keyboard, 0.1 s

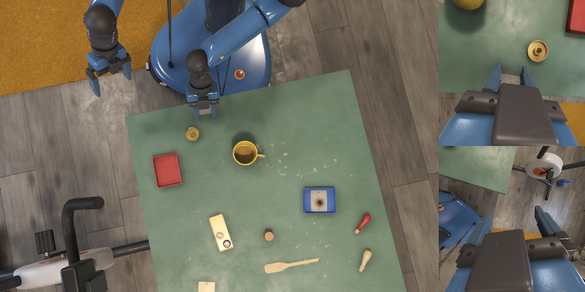R -319 1218 321, -8 88 -47, -74 -37 -56, 94. L -56 1369 253, 6 86 -50, -99 0 -12, 42. Base. Camera 1386, -1 99 11, 100 1 0

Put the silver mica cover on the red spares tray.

L> w3 q2
